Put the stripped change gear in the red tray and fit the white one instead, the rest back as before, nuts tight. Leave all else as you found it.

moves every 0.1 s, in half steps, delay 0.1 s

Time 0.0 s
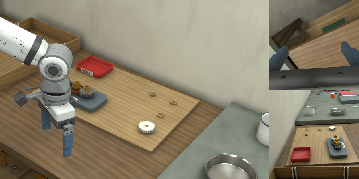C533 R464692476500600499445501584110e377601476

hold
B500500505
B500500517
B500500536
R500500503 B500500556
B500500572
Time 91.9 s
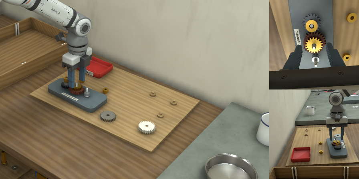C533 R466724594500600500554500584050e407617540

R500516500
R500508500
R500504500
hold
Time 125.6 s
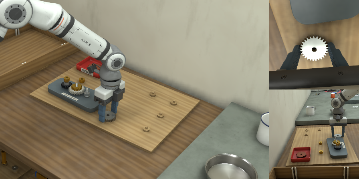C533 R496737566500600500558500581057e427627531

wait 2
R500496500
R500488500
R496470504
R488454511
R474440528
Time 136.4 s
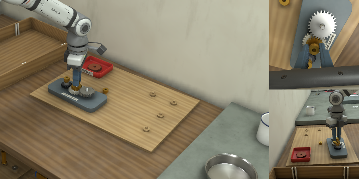C533 R466723594500600500477500403021e407617540

R500500497499614501500
R501500499499614501500
R501500499499614501500
R501500499499614501500
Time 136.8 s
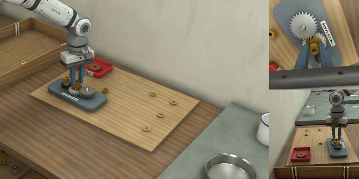C533 R466723594500600500413500451021e407617540

R501500499499612501500
R501500499499612501500
R501500499500614500500
R501500499500614500500
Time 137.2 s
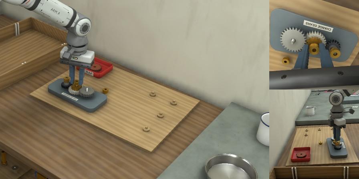C533 R466723594500600500405500531021e407617540

R501500499499614501500
R501500499499614501500
R501500499500614500500
R503500497500612500500
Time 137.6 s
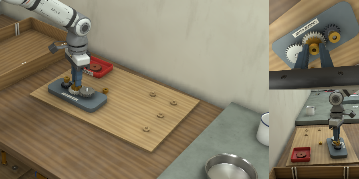C533 R465723594500600500469500595021e407617540

R503500497500612500500
R503500497500614500500
R503500497500614500500
R503500497500614500500
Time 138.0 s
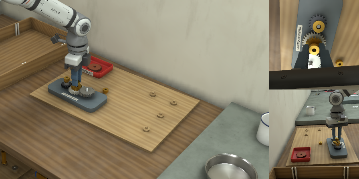C533 R465723594500600500549500587021e407617540

R503500497500614500500
R503500497499614501500
R501500496499612501500
R501500496500602500500
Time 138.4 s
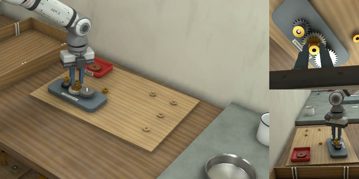C533 R466723595500600500595500532021e407617540

R501500496499586501510
R501500496499552501506
hold
hold
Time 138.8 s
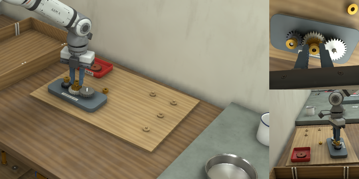C533 R466723595500600500597500474021e407617540

R500498500500502500500
hold
hold
R500500500
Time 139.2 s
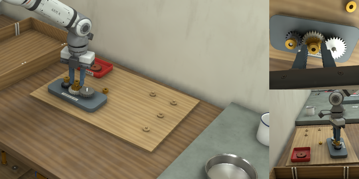C533 R466723594500600500596500472027e407617540

hold
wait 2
R500500500500466500500
R500500500500428500500
R500500500500406500500
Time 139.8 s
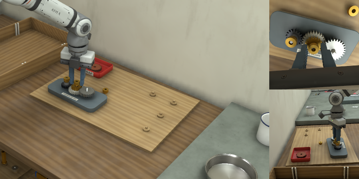C533 R466723594500600500599500489027e407617540

R500498500501394499500
R500498500501390499500
R499500499500390500500
R500500500500390500500
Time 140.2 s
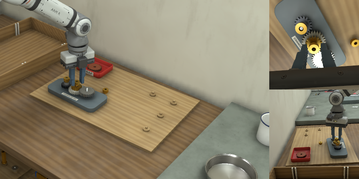C533 R466723594500600500578500562027e407617540

R500500500500388500500
R500498500500388500500
R500500500500390500500
R500500500500390500500
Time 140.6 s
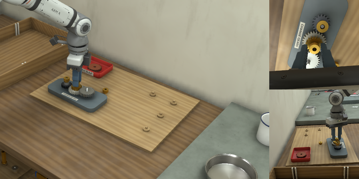C533 R466723594500600500506500600027e407617540

R499500499500390500500
R500498500501390499500
R500500500501390499500
R500500500500388500500
